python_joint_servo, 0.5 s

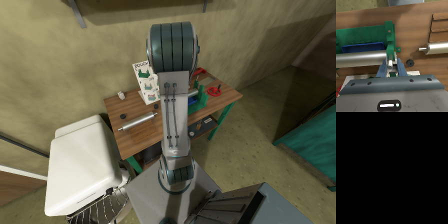R joints 24 16 -15 112 5 53 -33, 411 -262 133, 0 0 -100, 14 99 0, 25. Torso joints 478. Base. Head -38 50. Camera -16 102 635, 51 -40 -76, -62 -78 0
arm.servo_j([0.420, 0.271, -0.256, 1.949, 0.083, 0.932, -0.577])
arm.gripper.move(0.025)
torso.move(0.478)
base.move(0.000, 0.000, 0.000)
head.move(-0.668, 0.868)

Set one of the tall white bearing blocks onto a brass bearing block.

arm.servo_j([0.421, 0.269, -0.256, 1.950, 0.082, 0.932, -0.577])
arm.gripper.move(0.038)
